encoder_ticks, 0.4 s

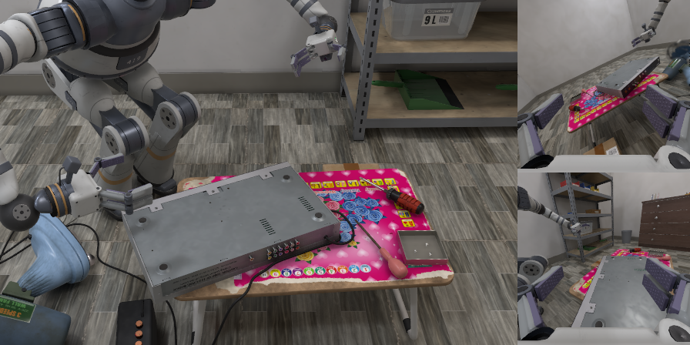R joints 164 63 10 90 33 -76 39, 465 -254 476, 17 98 -7, 98 -18 -7, 120. L joints 131 102 59 91 10 -70 30, 416 384 481, 53 -84 -7, -79 -47 -38, 120. Torso joints 52. Camera 1240 -698 1133, -55 57 -61, 72 70 0
3914,2763,2160,3075,2419,1183,2492,120,3540,3205,2723,3088,2164,1249,2391,120,52

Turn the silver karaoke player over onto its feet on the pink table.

3990,2874,2228,3123,2287,1239,2618,120,3522,3217,2741,3098,2168,1243,2377,120,19
